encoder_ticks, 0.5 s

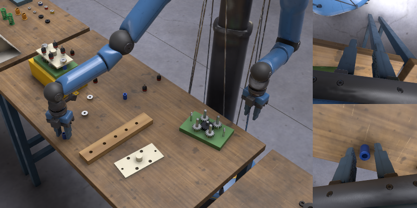R joints 32 44 38 0 -82 -32, 577 -526 25, 0 0 -100, 0 100 0, 34. L joints -15 -28 133 0 -106 -10, 253 170 57, 0 0 -100, 43 90 0, 30. Torso joints 754. Base. Camera 1497 181 1215, -69 -24 -68, -32 95 0
2412,2547,2475,2050,1119,1684,34,1879,1731,3566,2048,845,1930,30,754,0,0,2048

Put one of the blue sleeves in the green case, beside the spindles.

2412,2549,2471,2050,1121,1684,0,1879,1731,3566,2048,845,1930,30,754,0,0,2048
